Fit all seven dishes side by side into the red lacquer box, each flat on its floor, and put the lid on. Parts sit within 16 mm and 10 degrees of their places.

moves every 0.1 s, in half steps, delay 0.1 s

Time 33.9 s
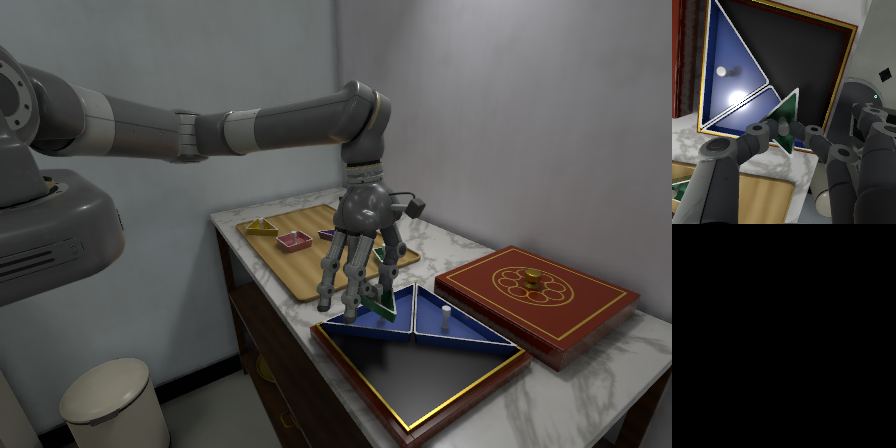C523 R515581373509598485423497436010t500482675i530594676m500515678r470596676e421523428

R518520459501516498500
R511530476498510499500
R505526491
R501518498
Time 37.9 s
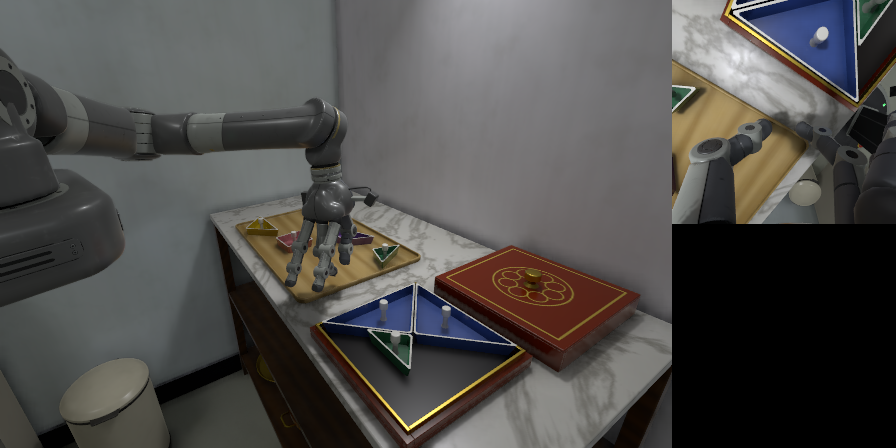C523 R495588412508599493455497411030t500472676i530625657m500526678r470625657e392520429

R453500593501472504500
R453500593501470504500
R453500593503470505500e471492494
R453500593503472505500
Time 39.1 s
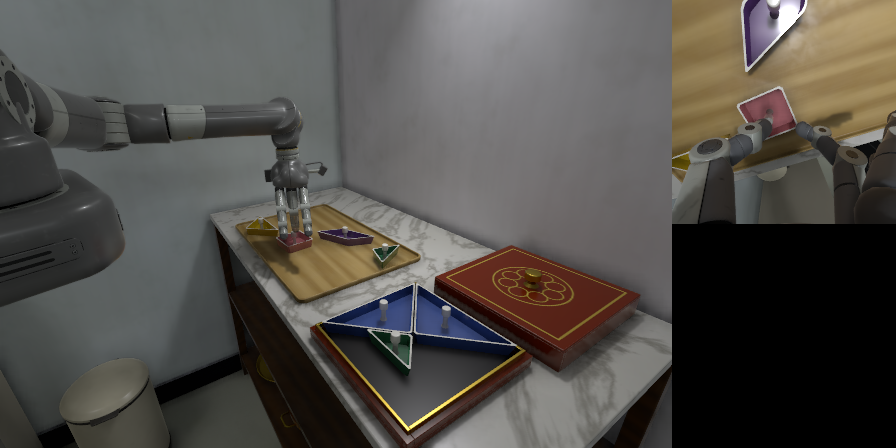C523 R465588472501600496518496402030t500472676i530625657m500526678r470625657e378514427

R494500513
R499500504
hold
hold
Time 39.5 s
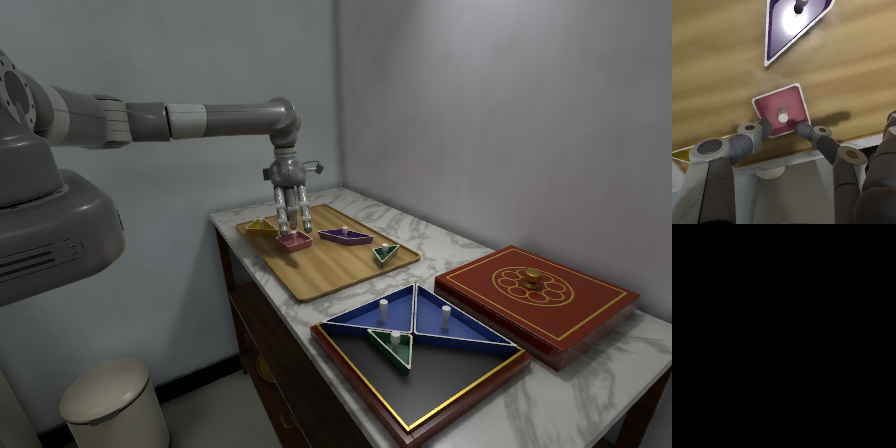C523 R463589477500600497522497403030t500472676i530625657m500526678r470625657e378513427

R501510498
R501520498
R500528500502500501500
R500530500
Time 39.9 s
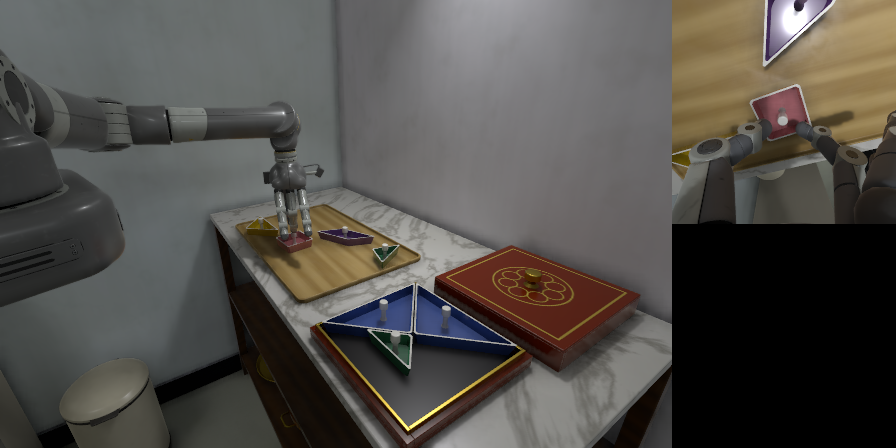C523 R463592476500600497522497403030t500472676i530625657m500526678r470625657e378514427

R502526499e503522497
R500518500t500504500m500495500e501520496
R500510500t500505500m500494500
R500504500t500505500
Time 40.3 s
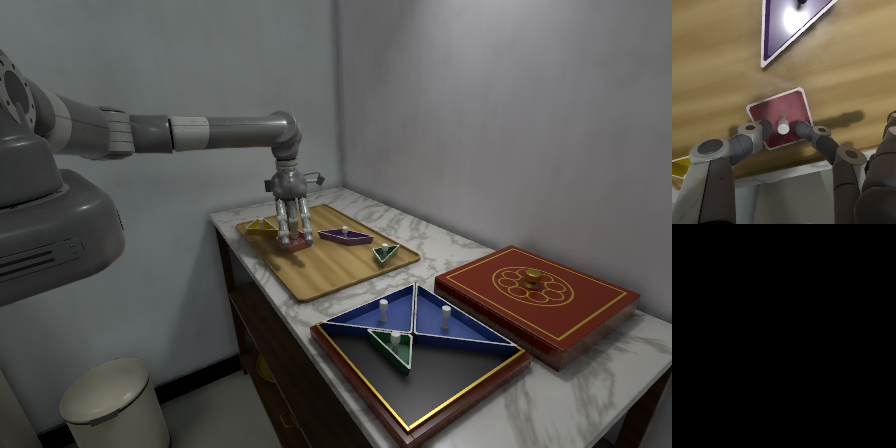C523 R463597477500600497522497403027t500473676i530625657m500524678r470625657e379519427

Rt500505500m500494500
Rt500505500m500494500
Rt500505500m500494500
Rt500505500m500494500
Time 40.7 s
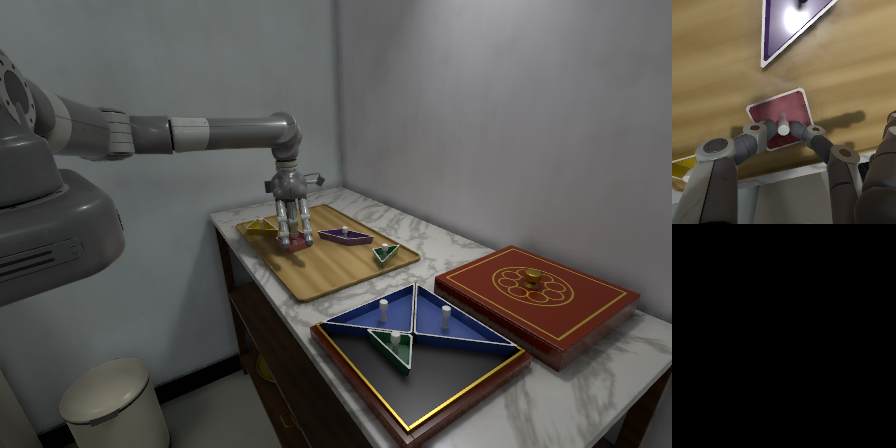C523 R463597477500600498522498403014t500479676i530625657m500517679r470625657e379519427

Rt500501500m500498499
Rt500504498i500497502m500492496r500498502
Rt500507497i500493506m500487494r500494505
R500494500t500509496i500493506m500485493r500493506
R500484500i500492506r500492506
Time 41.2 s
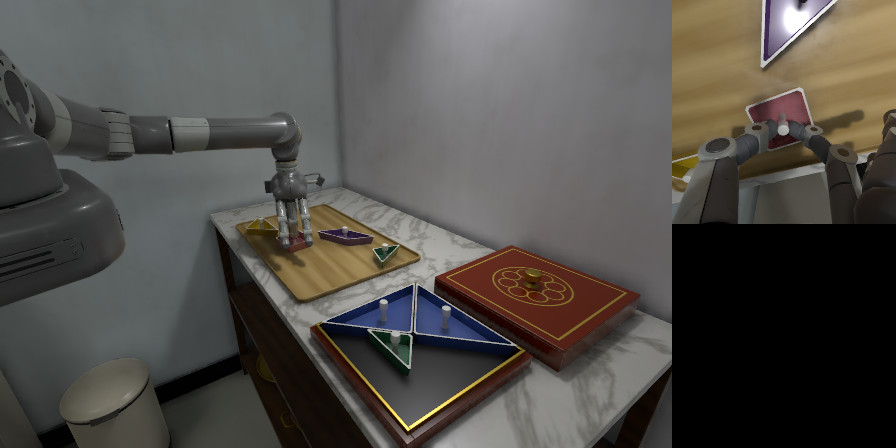C523 R463597476500600498522498403011t500481676i530621660m500515678r470621659e379519427

R501464498t500509496i500492506m500485494r500492506
R504448495500498500500i500492506r500492506
R511440484500496500500t500509497i500492505r500492505
R519444470500494500500i500492505r500492505e495466503
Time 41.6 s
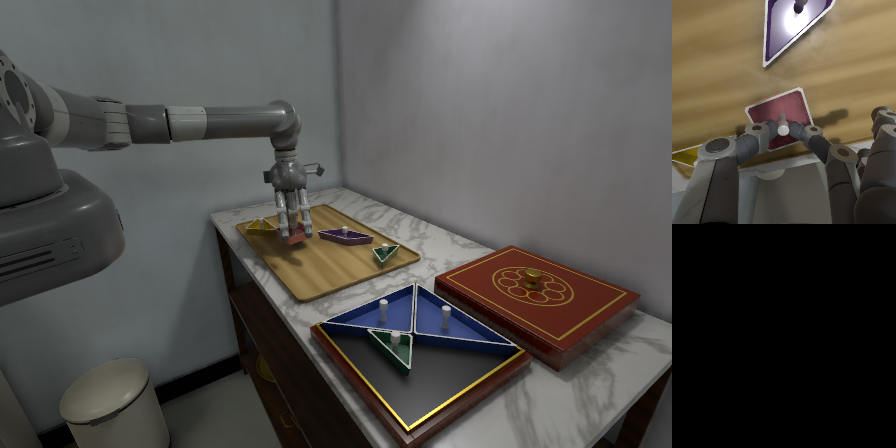C523 R464589476500600498523498403010t500481675i530612667m500515678r470612667e378514427

R531458450500492500500i500492505r500492505
R542476433498490499500i500492505r500492505
R550490418498486499500i500492504r500492505
R553498413499484502500i500495503r500491504e521484506
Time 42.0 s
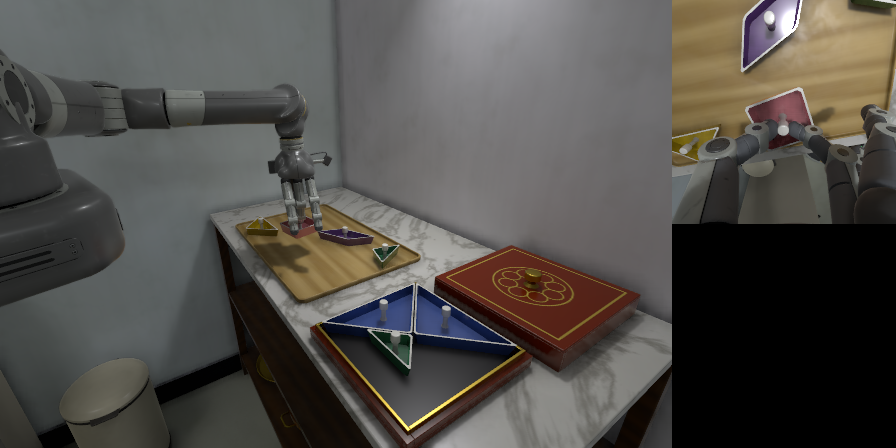C523 R471581463501600498530498405010t500481676i530602673m500514678r470603672e378507428

R554498411500486500500
R556500410498486499500i500497501
R554500409498484499500i500499500r500498501
R554498411498484499500e541484509
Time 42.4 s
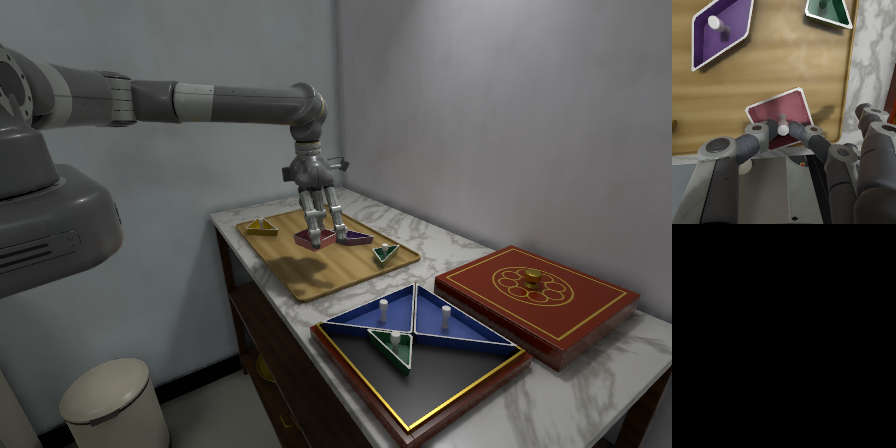C523 R483581443501600498542498409010t500481676i530597676m500515678r470595676e384502430

R554498411498486499500i500498501m500486494e549488510
R556496410498486499500e558486508
R556496410500486500500
R554500409500484500500
